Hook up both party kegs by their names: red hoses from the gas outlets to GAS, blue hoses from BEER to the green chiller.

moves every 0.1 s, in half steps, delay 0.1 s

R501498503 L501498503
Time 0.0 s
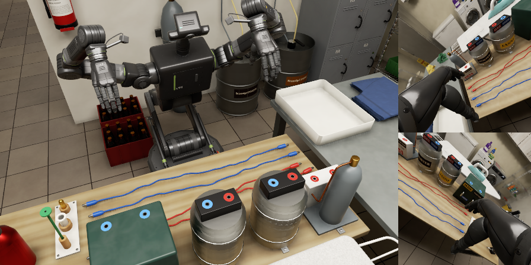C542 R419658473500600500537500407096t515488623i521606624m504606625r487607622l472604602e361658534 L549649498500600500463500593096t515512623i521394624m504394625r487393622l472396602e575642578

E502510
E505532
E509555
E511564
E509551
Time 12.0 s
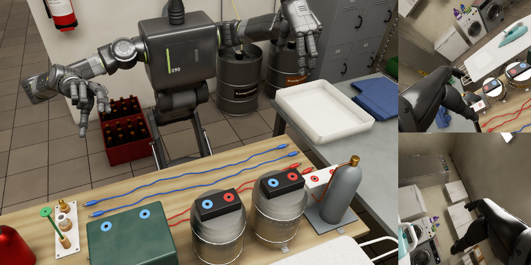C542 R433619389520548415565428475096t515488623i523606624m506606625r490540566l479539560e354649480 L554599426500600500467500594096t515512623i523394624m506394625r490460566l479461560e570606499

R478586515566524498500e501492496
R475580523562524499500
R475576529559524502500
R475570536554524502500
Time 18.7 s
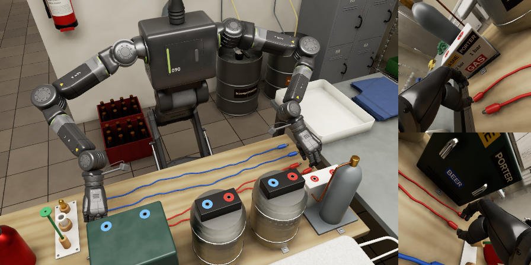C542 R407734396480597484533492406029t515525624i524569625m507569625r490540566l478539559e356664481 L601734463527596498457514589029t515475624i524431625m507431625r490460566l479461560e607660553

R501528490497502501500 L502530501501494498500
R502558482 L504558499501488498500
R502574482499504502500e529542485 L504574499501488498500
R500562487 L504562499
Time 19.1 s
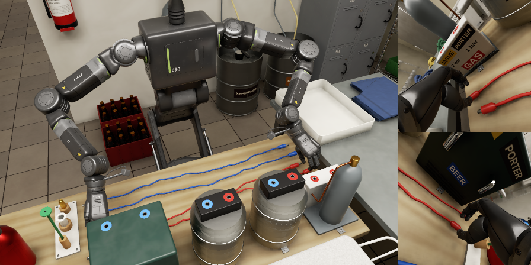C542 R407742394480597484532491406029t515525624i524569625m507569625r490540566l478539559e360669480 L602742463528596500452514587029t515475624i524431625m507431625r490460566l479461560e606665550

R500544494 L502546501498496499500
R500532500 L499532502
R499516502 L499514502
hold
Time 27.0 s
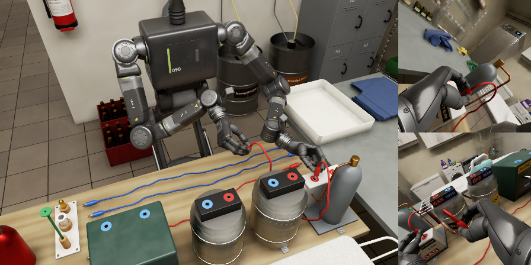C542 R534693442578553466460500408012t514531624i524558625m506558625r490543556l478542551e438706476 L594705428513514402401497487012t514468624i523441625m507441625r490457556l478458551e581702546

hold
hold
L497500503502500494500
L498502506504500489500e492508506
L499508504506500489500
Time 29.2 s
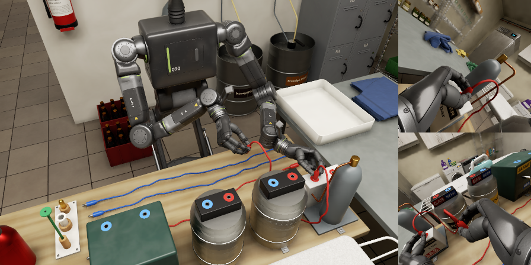C542 R534693443578553466460499408012t514531624i524558625m506558625r490543556l478542551e438706476 L593712428515513402401504486009t517465623i524440626m507441625r490457556l478458551e568711548

hold
hold
L495522496
L497514497e488508504
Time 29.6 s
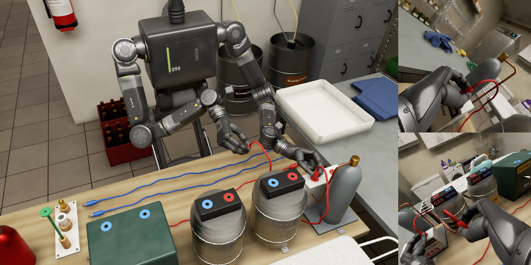C542 R534693443578553466460499408012t514531624i524558625m506558625r490543556l478542551e438706476 L593712428515513402401505486009t518465623i524440626m507441625r490457556l478458551e568711548

L498504499e485510507
L500496500e483510507
L498492499e486508504
L498490499e487508502
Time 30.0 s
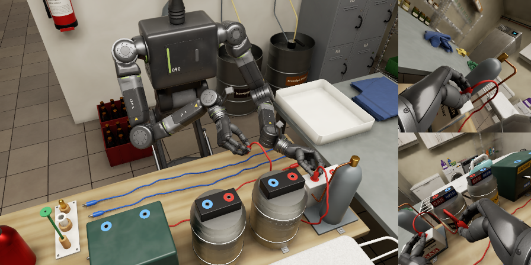C542 R534693442578553466460499408012t514531624i524558625m506558625r490543556l478542551e438706476 L593712428514516402401504487009t515465623i524441626m507441625r490457556l478458551e565713549

L498490499
hold
hold
R497498501 L500500500t506466484i497519492m499518491
L502508501t502487496i499507498m500506497e483508500
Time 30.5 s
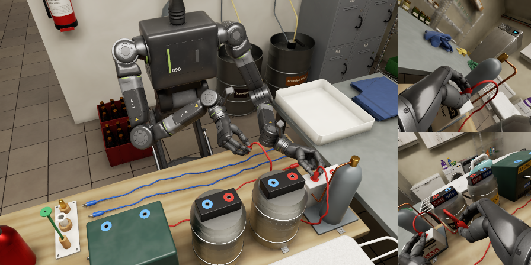C542 R534693442578553466460499408012t514531624i524558625m506558625r490543556l478542551e438706476 L593711428514516402401503487009t515465623i524441626m506441625r490457556l478458551e564713549

Lt499500500i499499500m499500500e477510500
L499504502t498500499i498498500m497498500
L498502506t499500499i499498500m499498500
R501498498500502500500 L498500512t499501499i500498500m499497500
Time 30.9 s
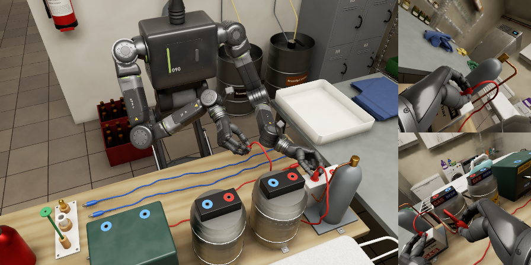C542 R534693442578553466460499408012t514531624i524558625m506558625r490543556l478542551e438706476 L594712429514515402401503487014t515469624i524439626m508440625r490457556l478458551e561715549

R501486490497506497500 L496494528t500504500i500495500m499494500r500501501l500501501
R504470478494512492500 L493488544t500508500i500492499m499492500r500501502l500500503
R508450465492518487500 L493464561500504500500t500506501i500494500r500502506l500501503
R512438453489522483500 L494438564503508499500r500501504l501502506
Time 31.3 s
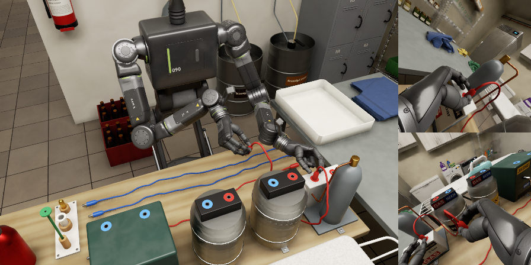C542 R535691440577551462457499410012t514531624i524558625m506558625r490543556l478542551e440705476 L593711433514516402401503487023t515472624i524434626m507434625r490458557l478459552e562715553

R515430446487526483500e544460471 L503410552504514499500i500499500r500502504e562468554
R516428442487526483500e540438446 L507398534506518500500r500502503l500500503e582452538
R519430441489524483500e535422436 L510396519509524499500r500501503l500500502e597434526
R520438437491522484500e533420442 L513404511511528498500e600422523
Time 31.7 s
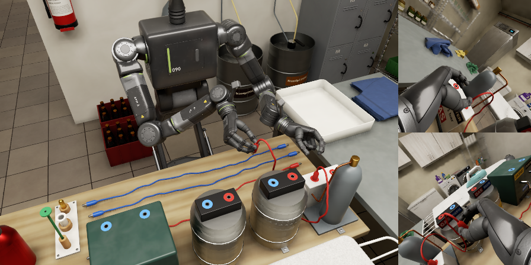C542 R538676429575538445441498419012t514531624i524558625m506558625r490543556l478542551e450695468 L594695444504519402400503496030t515476624i524431625m506431625r490461563l478460558e576707564

R525446437490520486500e533420450 L516414508511532498500r500500502e601406527
R528456440491518488500e532422458 L516428508513534500500r500500502
R529466442493514489500e532424465 L517440506513538500500r500499501l500500501
R530476445494510492500t500518494i498491496m500491495e529430472 L517452506515540499500r500499501
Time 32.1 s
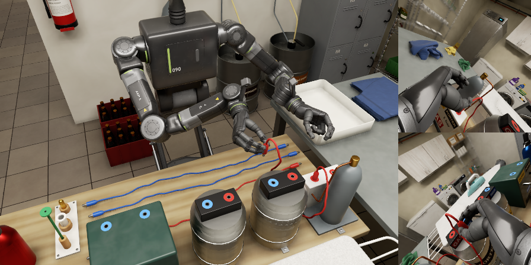C542 R544667416569528434431499428012t514531624i524558625m506558625r490543556l478542551e456680459 L596680445484527405402504517030t515476624i524431625m506431625r490461565l478461559e594688570

R529496453498506495500t500520493i497489496m500490495e524442481 L519462507515540499500
R525510464t501522492m500489494e520458490 L519468507515540499500
R517514476m499490495e515472495 L514474507511534500500
R509508486m499490495e510480497 L513478507509524499500
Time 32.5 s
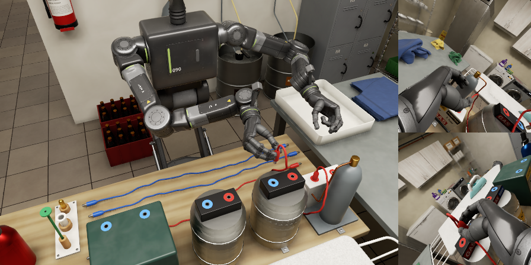C542 R549666408568524430428500430011t513531624i523558625m507558625r490543556l478542551e459672457 L599674446463535414408502540030t515476624i524431625m506431625r490460566l478461560e604670574

Rt500515495i499492497m500493497e505488498 L505488504506514500500
hold
R497500501m500493497
Rt501516495
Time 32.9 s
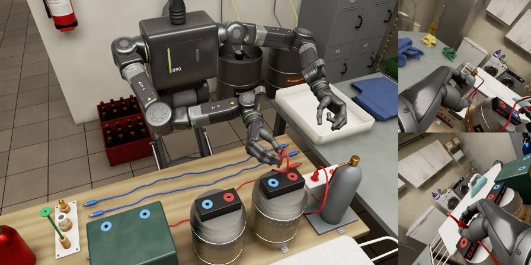C542 R551667406568524431428500430012t513531624i523558625m507558625r490543556l478542551e460669456 L601672447454539420414500550030t515476624i524431625m506431625r490460566l478461560e607658576

hold
R509500499
R528504493e529478508
R545512486499500497500e543470515
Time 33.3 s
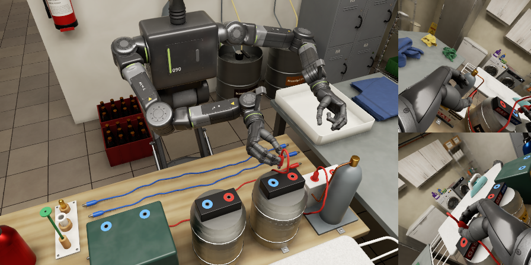C542 R552668406568525431428500430012t513531624i523558625m507558625r490543556l478542551e460669456 L600672447454539420414500550030t515476624i524431625m506431625r490460566l478461560e607658576

R550520484
R540522489t502518494m499492496
R524514493t502521494i499491497m499491496
R507506498t502518494i499492497m499492496
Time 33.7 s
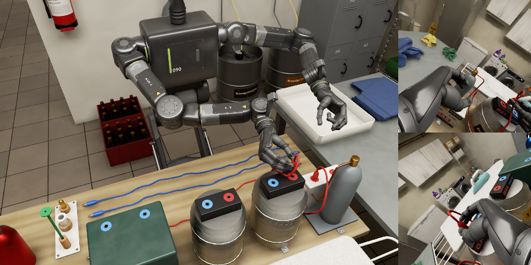C542 R561672403568524430428500430011t513531624i523558625m507558625r490543556l478542551e470666461 L601672447454539420413500550030t515476624i524431625m506431625r490460566l478461560e607658576

R498502499500498500500t501516496m499493497
Rt501516495
R496498501
hold
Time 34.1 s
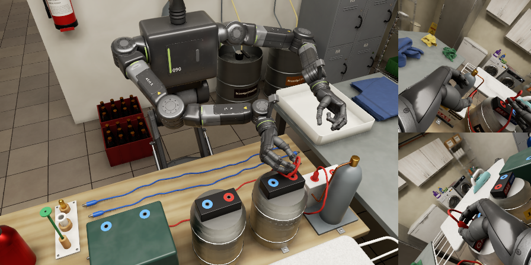C542 R561673403568524431429500430012t513531624i523558625m506558625r490543556l478542551e470666461 L600672447454539420414500550030t515476624i524431625m506431625r490460566l478461560e607658576

hold
hold
R497496503
hold
R497496503
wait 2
R498498499499500502500
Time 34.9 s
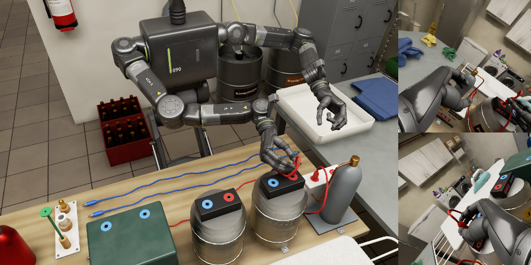C542 R561672403568524431429500430012t513531624i523558625m506558625r490543556l478542551e470666461 L601672447454539420414500550030t515476624i524431625m506431625r490460566l478461560e607658576

R498500499499500504500
R498504499
R497508501
R496508501
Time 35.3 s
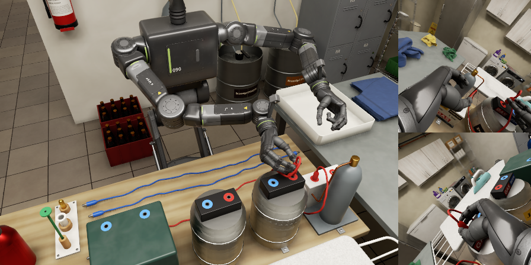C542 R562674403568525431429499430012t513531624i523558625m506558625r490543556l478542551e470666461 L601672447454539420414500550030t515476624i524431625m506431625r490460566l478461560e607658576

hold
hold
hold
R497504501t502520493i498491497m500491496r500500501
R499510502t504531487i497486494m500486493
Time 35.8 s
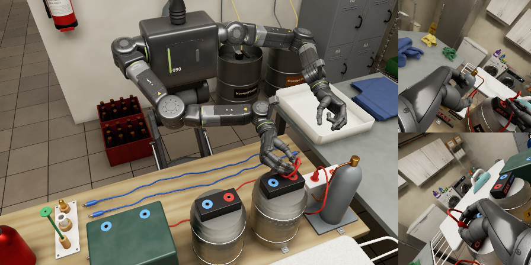C542 R561674403568525431429499430012t513531624i523557625m506558625r490543556l478542551e470666461 L601672447454539420414500550030t515476624i524431625m506431625r490460566l478461560e607658576

R501516504t505534485i497484493m499484492
R501518504t504536483i497482492m498483491
R501522503t505540479i497479490m498481489r500500499
R506522502t508544475i497477489m500477487
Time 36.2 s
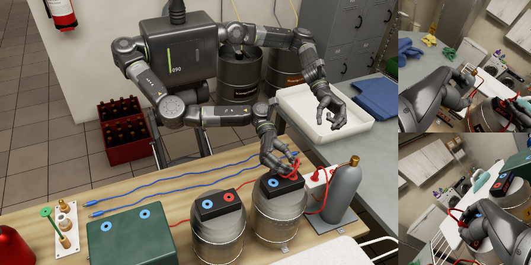C542 R561676403568524431429498430010t513533624i522558625m504558625r490543556l478542551e470668462 L600672447454539420414500550030t515476624i524431625m506431625r490460566l478461560e607658576

R505528504t508545473i496476488
R508532503m500476487
R508536501t507546473i494476488
R509538499
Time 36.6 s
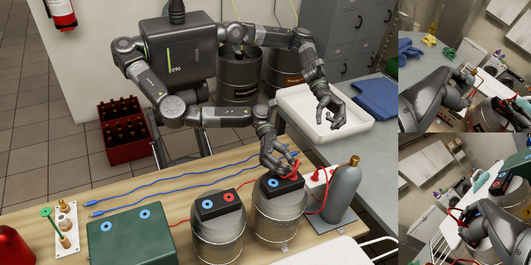C542 R562677404568523430429498430009t515534624i526558625m507558625r490543556l478542551e471668463 L600672448454538420414500550030t515476624i524431625m506431625r490460566l478461560e607658576

R510538497
R510538497i493473488m497474486
hold
hold
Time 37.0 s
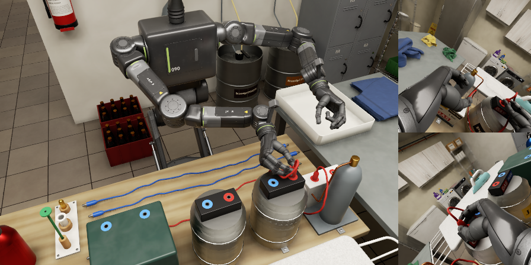C542 R562678404567523430428497430010t517535624i525560626m507559626r489543556l478542551e472669464 L600671448454538420414500550030t515476624i524431625m506431625r490460566l478461560e607658576

Rt506545473i492472487m497472485
R507528498
R505520498
R503508497e495498496
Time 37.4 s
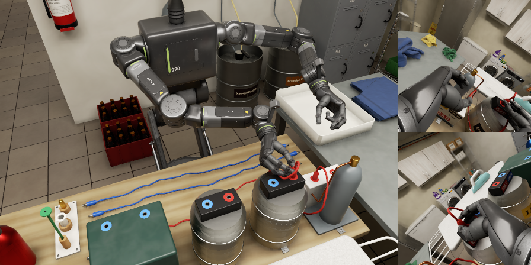C542 R562679404567524430428496430009t516535623i526560627m507559627r489543556l478542551e472668464 L600672448454538420414500550030t515476624i524431625m506431625r490460566l478461560e607659576

R499498497e493494491
R499492497t507546472m497471483
R499488497t507546472i493471486
R500486500
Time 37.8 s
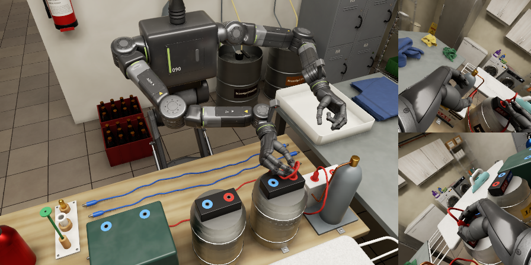C542 R562678403567526430428498430009t514535624i525559627m507559627r490543555l478542551e471667463 L601672448454539420413500550030t515476624i524431625m506431625r490460566l478461560e607658576

hold
hold
hold
hold
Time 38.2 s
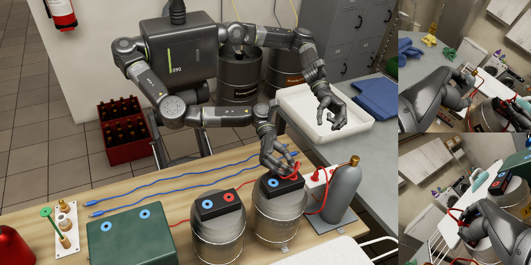C542 R562678403567526431428499430009t514534624i525558626m507558627r490543555l478542551e471667462 L601672447454539420414500550030t515476624i524431625m506431625r490460566l478461560e607658576

R499498497t508544476i494475488m498475486r500500501l500500501 L493500508501502496500
R497506497t504525490i497489495m499488493r500500503l500500503 L490502516505502493500
R497508497t502500499i500506499m500505498r500498509l500499505 L486504521506504489500
R497506497t501491500i501511499m500510498r500498507l501498505 L484508520509504486500
R492504497t501489501i500510499m500510499r500499507l501499504 L483512524512506483500
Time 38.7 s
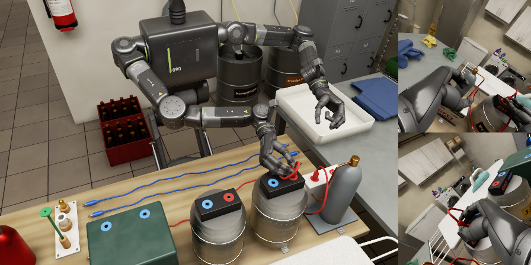C542 R562678404568525431429498430011t514534624i525561626m506561626r490541557l478541553e471668463 L599673450454542422414502551030t515476624i524431625m506431625r490460566l478461560e607656578

R485502499i498507499m500508500r500500505l500499503 L480512527513508481500
R473500512t500496501i499502500m500507501r500500505l500499504 L477512528513508481500
R459496526t500500499i499499500m500505500r500500506l500499504 L477512530513508481500
R435490545501496504500t500501499r500501505l501500503e438516465 L476512532516508480500
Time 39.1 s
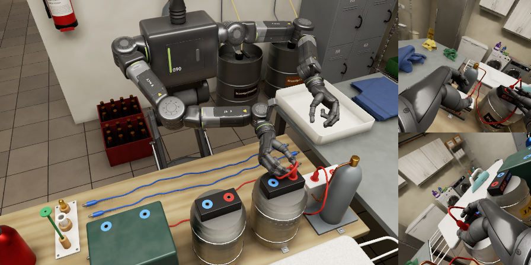C542 R560678405568525431429498430031t515524625i524570625m506570625r490539564l478539558e469669462 L596675455456553427417508555030t515476624i524431625m506431625r490460566l478461560e607649581

R412484556500494511500t500501500r500501501l501500500 L477512534516508480500
R393488556500490519500m500498500e398532464 L477512534516510480500
R383496548502486524500m500497500r500500498l500500499e390552480 L477512534514510479500
R378504540502484530500m500497501 L478514533514508479500
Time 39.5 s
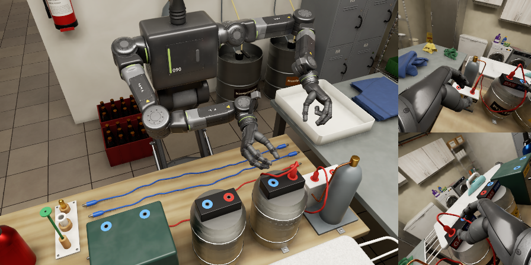C542 R546676414568530433432494427031t515525624i523569625m506572625r490540568l479539560e454673455 L593679461460565435421512561030t515476624i524431625m506431625r490460566l478461560e607640584

R377508535501482532500r500500499 L477516530514508479500
R378510533501482534500m500499500 L478518526516508480500
R378512533503482535500e377488482 L481520523516508480500
R378512533503482535500e377478488 L483520519514508479500
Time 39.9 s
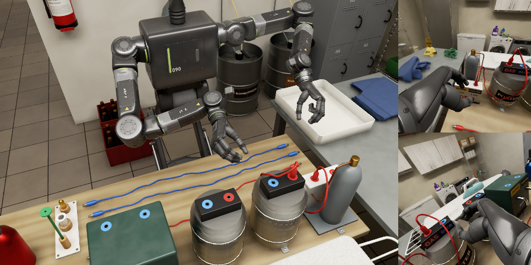C542 R523679422568544442443483420029t515525625i523569625m506570626r490540567l479539560e431678451 L589682468466576444427517566030t515476624i524431625m506431625r490460566l478461560e606634585

R379512531503482535500e375470494 L484522516514508479500
R385516525503482535500e378468504 L485524512514508479500
R394520511503482535500e380464511 L486528510515508482500
R405528488503482533500e383460520 L485530505515508482500
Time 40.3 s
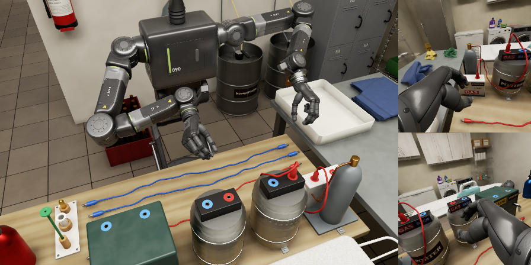C542 R500682428563560450458472414029t515525625i523569625m506569625r490540567l479539560e407674450 L587687471475584453433520572030t515476624i524431625m506431625r490460566l478461560e606635585

R413536469503482533500e386458528 L489532500513508481500
R423534464503486527500e402462531 L490528499510508482500
R432526470501488522500e418466533 L492522497509506486500
R438520476500490517500e429470532 L492518499508504490500
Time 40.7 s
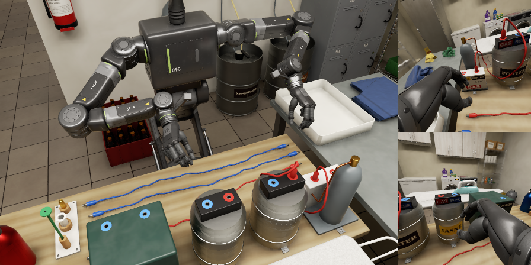C542 R483688424554573458474467409029t515525625i523569625m506569625r490540567l479539560e386666455 L585694472483591461439521577030t515476624i524431625m506431625r490460566l478461560e607645583

R440520479501492515500e437472533 L492518497508504490500
R436518482501492515500 L494518498506504489500
R433516485501492515500 L495516496506504489500
R433516487501492515500 L494518498508502490500
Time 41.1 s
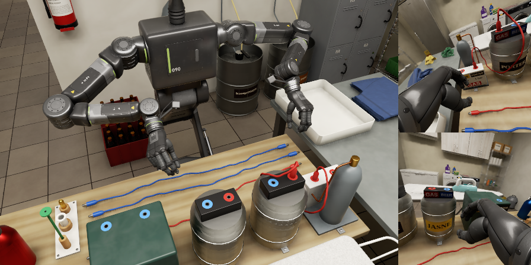C542 R471693420548579461483465408029t515525625i523569625m506569625r490540567l479539560e374661461 L584697472488593466443521580030t515476624i524431625m506431625r490460566l478461560e607653581

R430516488502492518500 L492520497508504490500
R412520490503488522500 L492526497509506486500
R392522494501486526500 L491534497512506483500
R382526497503484529500 L489538496513506481500
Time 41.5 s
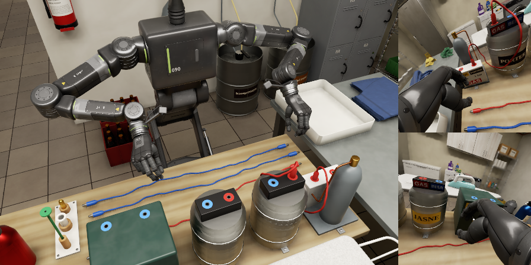C542 R457696418540584465493464407029t515525625i523569625m506569625r490540567l479539560e362655471 L583702472494596472447521582030t515476624i524431625m506431625r490460566l478461560e606660578

R386528494502484530500 L491540495514508479500
R393534479502484530500 L498542495513508481500
R396538465502484530500 L502546494513508481500
R398542453502484530500 L505548493512506483500
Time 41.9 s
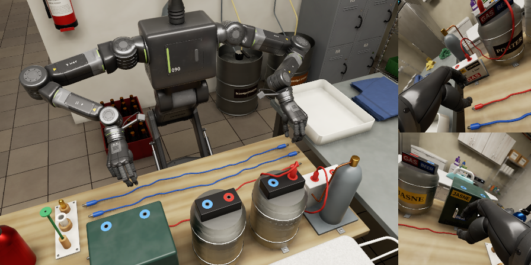C542 R432703416525592470512466407029t515525625i523569625m506569625r490540567l479539560e349645488 L582711472506598481455520587030t515476624i524431625m506431625r490460566l478461560e603671573

R399544449502484530500 L505550493512508483500
R407548446502484530500 L510552495512506483500
R416550443502484530500 L514552496510506482500
R434556434503484529500 L517552495510506484500
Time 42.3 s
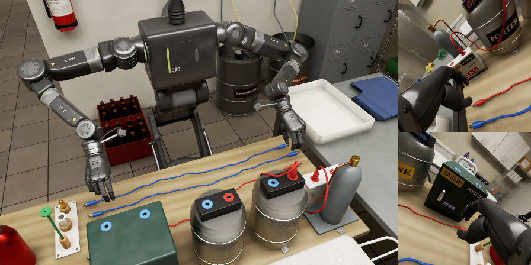C542 R415711408511596473526471408029t515525625i523569625m506569625r490540567l479539560e348643491 L583719471516598488460518590030t515476624i524431625m506431625r490460566l478461560e602676570

R451560428501486528500 L517550495509506486500
R470566422501486526500e534532440 L518544496508504490500
R484568418501488526500e544530431 L518538498505502493500
R497560425501490522500 L515528499504502495500
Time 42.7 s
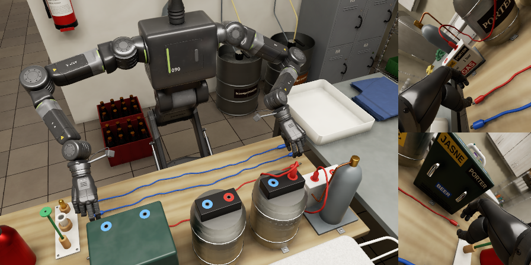C542 R404723395496597475540478411029t515525625i523569625m506569625r490540567l479539560e351648484 L587728470524597493465516592030t515476624i524431625m506431625r490460566l478461560e600680568

R504548440500492517500 L513520500503502497500
R505532462 L509512499
R504516478 L506508500501500498500
R503504492499500502500
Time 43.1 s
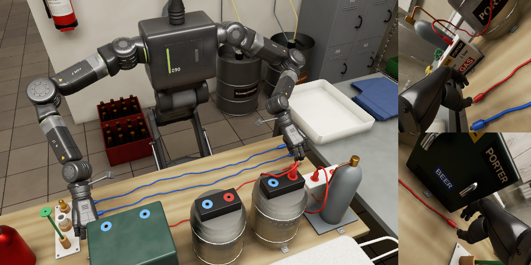C542 R403733382487596475547484413029t515525625i523569625m506569625r490540567l479539560e360653472 L589733470527596495466514593030t515476624i524431625m506431625r490460566l478461560e599681568

hold
hold
hold
hold
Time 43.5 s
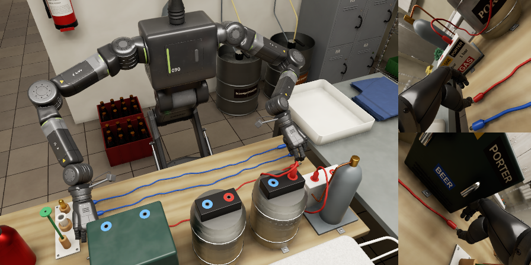C542 R404734382486596475547484413029t515525625i523569625m506569625r490540567l479539560e361653472 L589734470527596495466514593030t515476624i524431625m506431625r490460566l478461560e599681568

hold
hold
R502500501 L504500501
hold
hold
R502498501
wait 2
R507526492500504500500 L502528501500498500500
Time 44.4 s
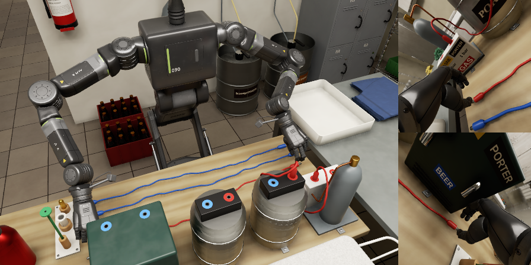C542 R404734382486596475547484413029t515525625i523569625m506569625r490540567l479539560e361654472 L590734470527596495466514593030t515476624i524431625m506431625r490460566l478461560e599681568

R512552483500510500500 L502554501502496501500
R514566484 L499570502502494501500
R508556488499506502500 L500558500
R508542496 L499544502
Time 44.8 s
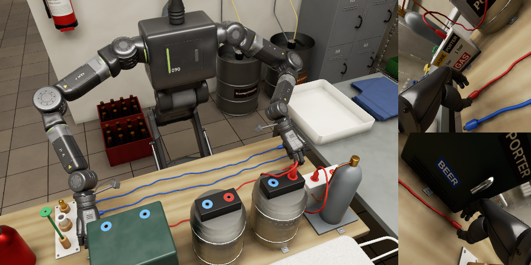C542 R405743379485596476543484411029t515525625i523568625m506569625r490540566l479539560e366661468 L590743470527596497464513592030t515476624i524431625m506431625r490460566l478461560e596687568

R507530498 L501530503
R505514498500500500500 L502516501
Ri501503501
Rm501500501 Lt501500500
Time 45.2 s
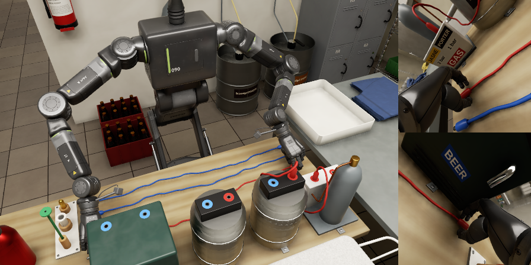C542 R405748379485596475542484411028t514525625i523567625m506569625r490540566l479539560e367663468 L590748470527596496464514592029t514475624i524431625m506431625r490460566l478461560e595688568

hold
hold
Rt501505500i500494500m500494500 L503502499t501496500i500505500m500505500
R505502498
Rt501506500i500493500m500493500 Lt501496500i500505500
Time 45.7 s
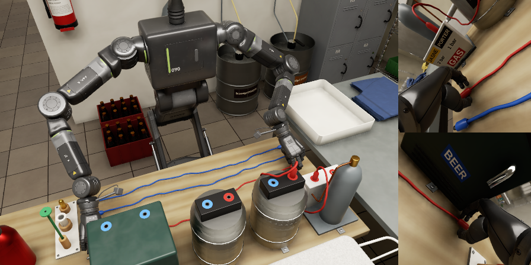C542 R405748379485596476542484411025t514526625i524566626m506566626r490540566l479539560e367663468 L590748471527596497464514592026t514474624i524433625m506433625r490460566l478461560e595688568

Rt501505500i500493500m500494500 Lt501496500i500505500m500505500
Rt501505500i500493500m500494500 Lt501496500i500505500
Rt501505500i500492499m500494499 Lt501496500i500505500m500505500
Rt502506498i499496498m500497498r500500499 Lt501496500i500505500m500505500
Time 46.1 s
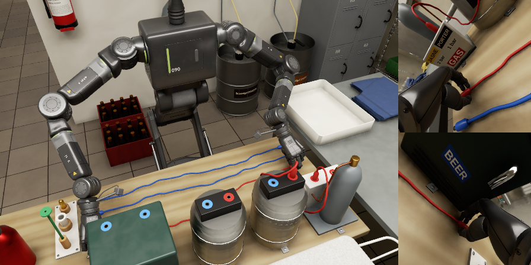C542 R406748379485596476542484411014t514530625i524559627m506559626r490540566l479539560e367663467 L590748470527596497464514592016t514470624i524440625m506439625r490460566l478461560e595688568

Rt502515495i498493497m500494496r500500497l500500498 Lt501495500i500503500m500505500
Rt503523492i497490496m499491495 Lt501496499i499502499m500501499
Rt504524491m499490495r500500497l501500497 Lt502487496i499505498m500504497r500500498l501500498
Ri498488495m499489495r500500497 Lt503479492i498509496m499508495r500500497
